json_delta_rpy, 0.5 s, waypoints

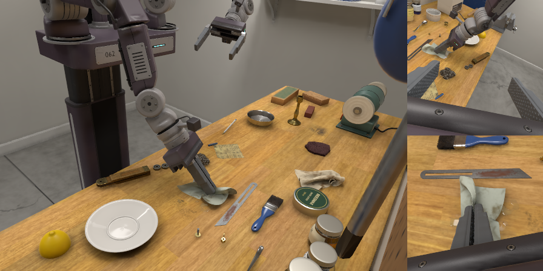R 618 -166 918, 58 22 -79, 35 -94 0, 2. L 382 124 1180, 21 -87 -44, -96 -27 8, 110. Camera 949 -640 1395, -53 69 -49, 77 63 6

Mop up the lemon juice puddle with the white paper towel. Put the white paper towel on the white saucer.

{"right": {"position": {"x": -4.3, "y": 41.3, "z": -0.9}, "rotation": {"roll": 0.0, "pitch": 0.0, "yaw": 0.1}, "grip": 0.05}, "left": {"position": {"x": 0.1, "y": 0.1, "z": 0.0}}}
